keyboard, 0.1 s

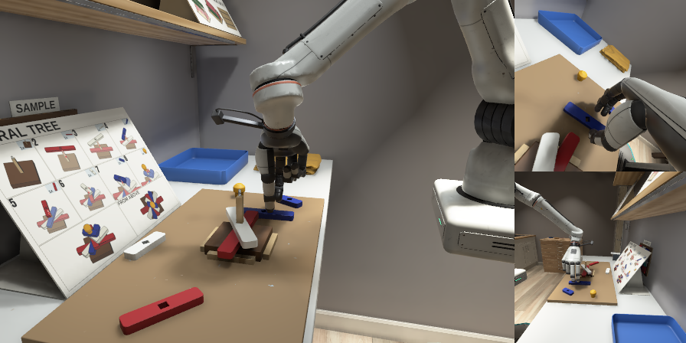R 35 286 764, 0 100 0, 17 0 99, 44, tips 21 33 176, 34 99 177, 9 99 178, -14 57 94, -31 55 85. Base. Camera 354, 0 28 96, 100 0 0

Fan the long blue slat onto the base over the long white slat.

> f1 w1 e1
